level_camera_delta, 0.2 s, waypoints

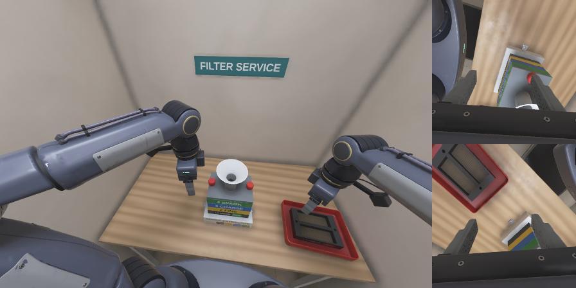R 310 438 232, 0 100 1, -78 0 -63, 80. L -77 388 279, 0 100 0, -8 0 100, 80. Base. Camera 1540, 0 65 76, 100 0 0

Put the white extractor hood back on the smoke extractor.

done
